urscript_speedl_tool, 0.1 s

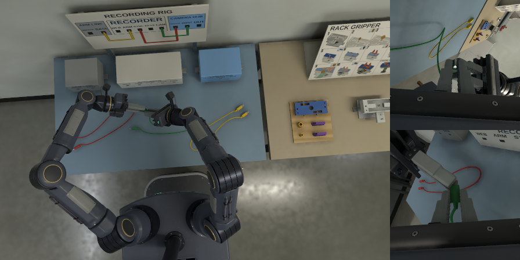R -196 1202 210, -79 58 21, 58 58 57, 15. L -229 1202 226, 88 47 -6, 46 -81 37, 8. Base. Camera 1378, 0 99 11, 100 0 0

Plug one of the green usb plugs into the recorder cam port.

speedl(in_tool([0.000, 0.000, 0.000, 0.00, 0.00, 0.00]), a=5) # right
rq_move(254) # right
speedl(in_tool([0.000, 0.000, 0.000, 0.00, 0.00, 0.00]), a=5) # left
rq_move(205) # left
set_base([0.000, 0.000, 0.00])
